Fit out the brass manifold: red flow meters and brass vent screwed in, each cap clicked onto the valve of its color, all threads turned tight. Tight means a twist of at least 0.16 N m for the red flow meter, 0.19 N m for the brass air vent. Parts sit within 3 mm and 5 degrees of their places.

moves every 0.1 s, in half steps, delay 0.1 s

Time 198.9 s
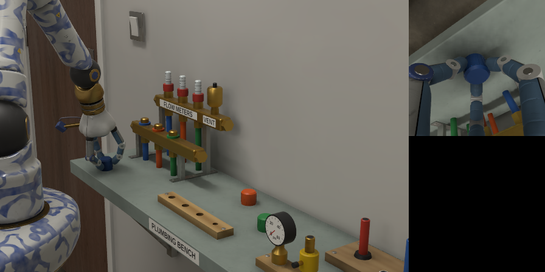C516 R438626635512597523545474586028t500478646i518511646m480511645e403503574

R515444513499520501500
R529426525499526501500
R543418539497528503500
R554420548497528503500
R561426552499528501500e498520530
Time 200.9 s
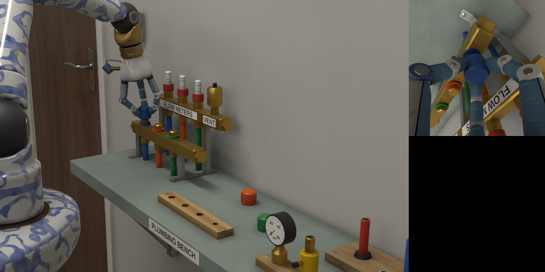C516 R462598656517598511582480553028t500478646i518510646m480511645e403513587

R500518500
R501520501
R500514500
R499518501
R499524501
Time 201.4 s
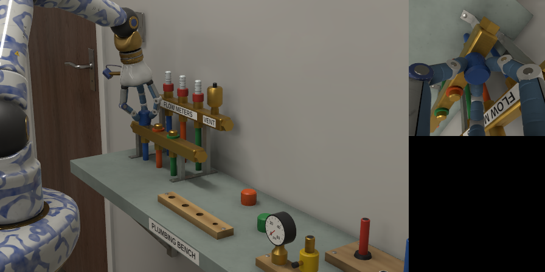C516 R462601655517598511582480553028t500478645i518511646m481511645e403514588

R499526501m525485484
R500526503
R500524503
R501512504
R501500504
R503496503
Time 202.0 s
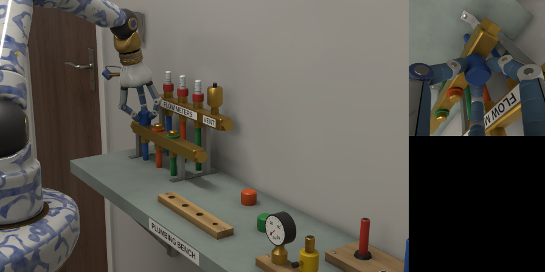C516 R462601655517598511582480553027t500479645i518511645m481511645e404514587

R503494503
hold
hold
R501494501t500511496i486492493m514493494
R500492503t500501500i499500500m501500500
R500490503t500499500i501501500m499500500
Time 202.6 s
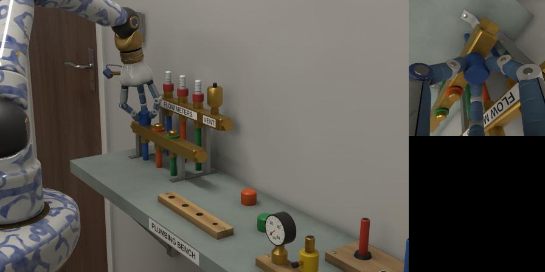C516 R462601656516598510582481554028t500478646i518510646m480511645e404514587

R500490500t500499499m499501499
R499478499500502500500t500499499i501501499m499501499
R500468492t500499499i502501499m499501499
R513462471500504497500t500492500i509505500m492505501
R528466442500504497500t500488501i512507501m489507502
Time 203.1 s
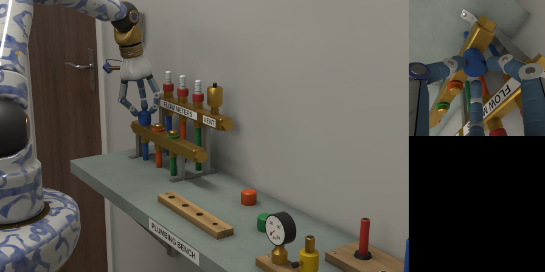C516 R462596655517598510583480553034t500474646i520512646m478512645e404512586

R538480419501504499500i511506501m491506501e502464453
R543496406501506499500
R541508402t500498500i503502500
R543510400499504499500m499501500
R544510402499506499500t500499500
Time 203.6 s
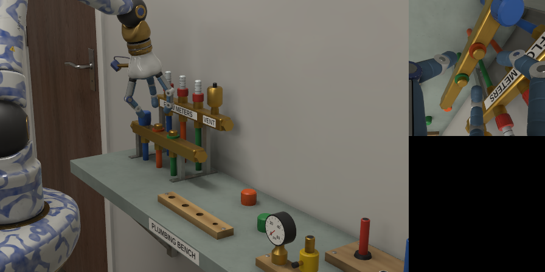C516 R471592634519598511584478549059t500463647i533518646m468519646e405503573

R547510405499506499500
R555512408499504499500
R562510412500506497500
R571510418500506497500
R575508425500504497500
